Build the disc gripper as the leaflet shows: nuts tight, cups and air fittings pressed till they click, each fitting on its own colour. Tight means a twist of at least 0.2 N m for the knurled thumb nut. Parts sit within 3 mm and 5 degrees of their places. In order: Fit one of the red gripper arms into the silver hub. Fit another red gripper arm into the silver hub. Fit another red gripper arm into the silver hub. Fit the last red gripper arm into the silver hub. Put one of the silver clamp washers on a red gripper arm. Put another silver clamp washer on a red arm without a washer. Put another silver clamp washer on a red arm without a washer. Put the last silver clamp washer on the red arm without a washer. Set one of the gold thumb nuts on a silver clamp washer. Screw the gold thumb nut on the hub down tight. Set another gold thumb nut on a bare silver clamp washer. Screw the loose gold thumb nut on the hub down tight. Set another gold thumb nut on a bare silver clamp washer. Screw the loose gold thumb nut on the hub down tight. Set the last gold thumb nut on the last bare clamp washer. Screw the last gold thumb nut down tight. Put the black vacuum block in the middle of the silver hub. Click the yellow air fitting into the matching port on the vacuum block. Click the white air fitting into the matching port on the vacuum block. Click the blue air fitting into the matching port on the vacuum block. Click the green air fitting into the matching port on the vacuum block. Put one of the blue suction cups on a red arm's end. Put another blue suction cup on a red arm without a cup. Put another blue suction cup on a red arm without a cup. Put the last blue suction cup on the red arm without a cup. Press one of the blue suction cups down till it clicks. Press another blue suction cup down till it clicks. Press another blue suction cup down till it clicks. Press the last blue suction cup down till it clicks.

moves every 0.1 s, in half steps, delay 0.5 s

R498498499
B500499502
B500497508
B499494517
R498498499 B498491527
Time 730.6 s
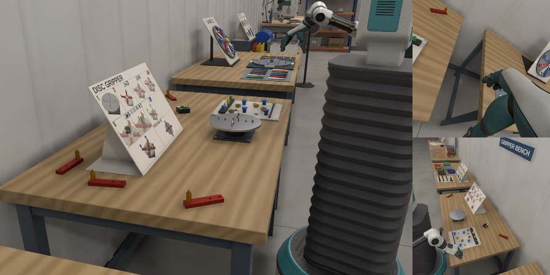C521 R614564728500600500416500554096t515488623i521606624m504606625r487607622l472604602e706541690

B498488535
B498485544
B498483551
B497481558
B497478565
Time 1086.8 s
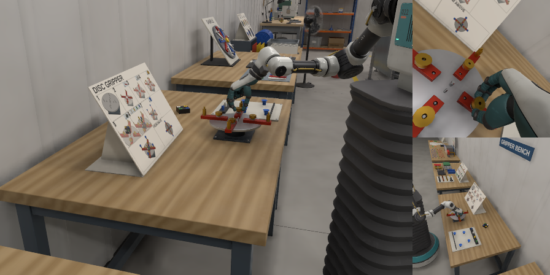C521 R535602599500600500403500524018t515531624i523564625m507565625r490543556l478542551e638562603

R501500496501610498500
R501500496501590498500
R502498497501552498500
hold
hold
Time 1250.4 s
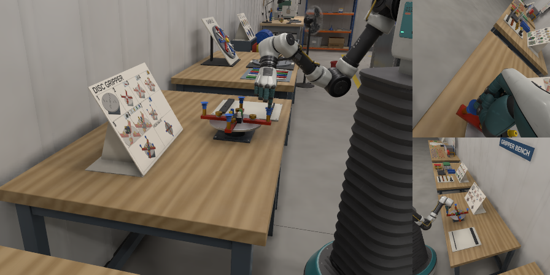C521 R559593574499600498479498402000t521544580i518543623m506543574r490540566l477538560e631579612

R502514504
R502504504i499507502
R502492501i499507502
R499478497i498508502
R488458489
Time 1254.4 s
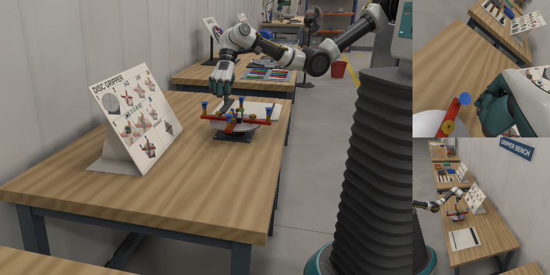C521 R517584561500600500463500407000t521544580i517548624m506543574r490540566l477538560e600554588

R464512572502544501500i500502501
R477524549502530501500i500502501
R488532526502520501500
R497532508
R500520500
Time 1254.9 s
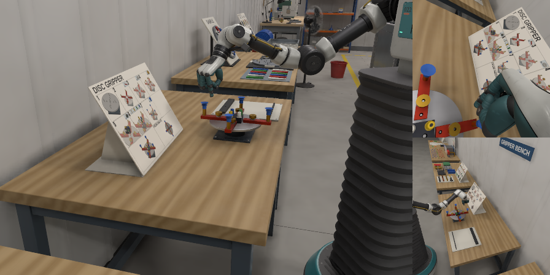C521 R505584583501600499422500437000t521544580i518546624m506543574r490540566l477538560e599554598

R504514498
R504514498
R504516498
R506520499i499501500
R507522500
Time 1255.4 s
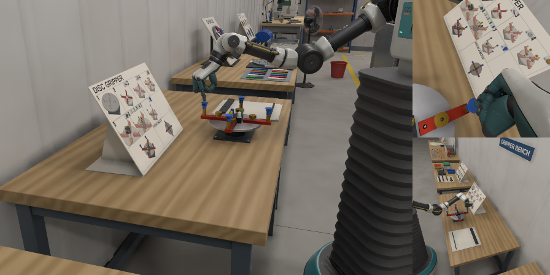C521 R500591592501600499411500454000t521544580i518548625m506543574r490540566l477538560e599554601

R506524502
R508524503i499503501
hold
Ri499504502
hold
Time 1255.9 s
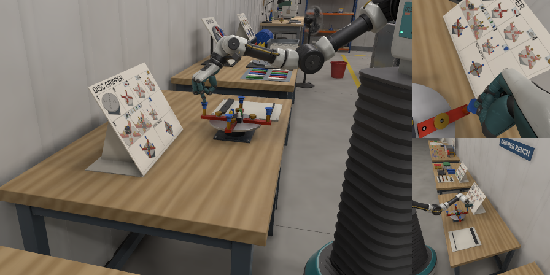C521 R499592592499600499411499454000t521544580i518546624m506543574r490540566l477538560e599554601

Ri499505502
R509522501
R509514501
R509506501i499506502
R507494500
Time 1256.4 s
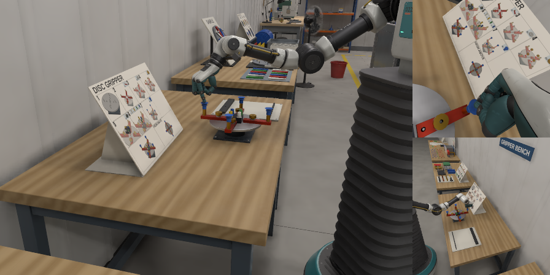C521 R499593592499600499411498454000t521544580i518545623m506543574r490540566l477538560e599554601

R504480501501500498500i499505501
R503454499
R504428498i500499500
R507404497
R514394497i500499500
R534396496i500499500
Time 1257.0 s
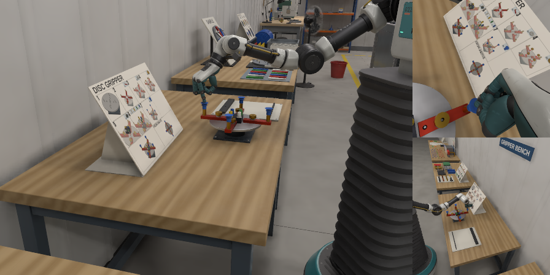C521 R500592592500600499411500454000t521544580i517548625m506543574r490540566l477538560e599554601

R557416494
R574454494
R574484494
R550502497
R523502498
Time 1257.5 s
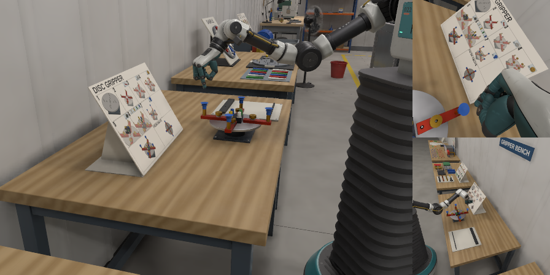C521 R501575592500600500411500454000t521544580i517549625m506543574r490540566l477538560e597551602

hold
hold
hold
Rt500500502i500503501m500500501
Rt499498518i499517504m499501512r500499505l501500501
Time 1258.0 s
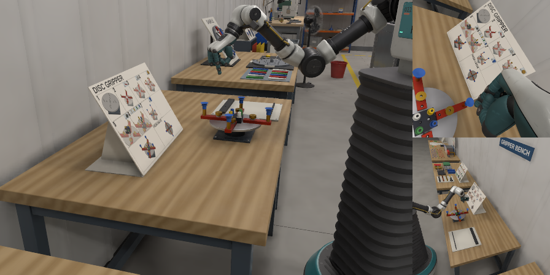C521 R515565592499600500411499454000t521544580i517548624m506543574r490540566l477538560e603558605

Rt497481538i500537504m498510532r499501524l501498514
Rt495458540i502546500m498538546r497527550l499510538
Rt495448523i505539496m498559536r497555549l495543546
Ri504524495m500544518r498563527l494565526
Rt499482498m500525501r500535506l496550505
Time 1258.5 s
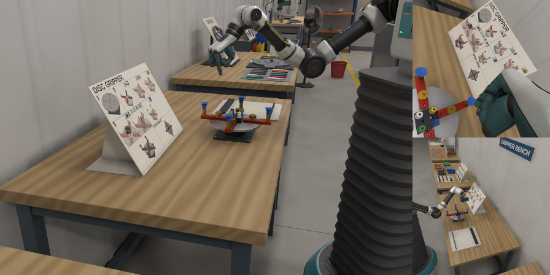C521 R515565592500600500411500454000t521544582i517550625m506543575r490540566l477538560e603558606

Rt500493499m500511499r500518498l499525493
Rl500509495
hold
hold
hold
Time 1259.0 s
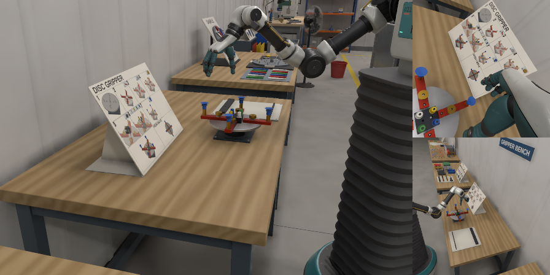C521 R515566592500600500411500454093t515492624i521603625m504598626r487596624l473589609e603558606

hold
hold
hold
hold
hold
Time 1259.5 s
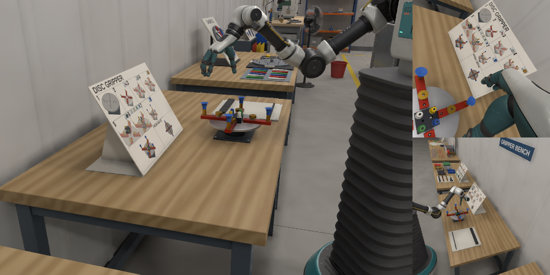C521 R515565592500600500411500454096t515488623i521603625m504606625r487606622l472604602e603558606

hold
hold
hold
hold
hold
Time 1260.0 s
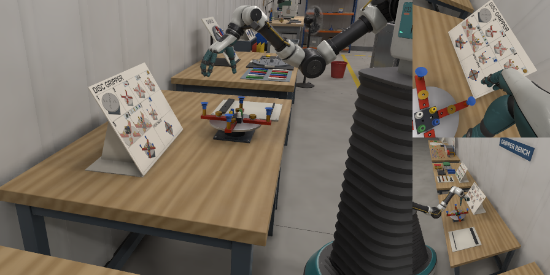C521 R515565592500600500411500454096t515488623i521603625m504606625r487606622l472604602e603558606

hold
hold
hold
hold
hold
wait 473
done
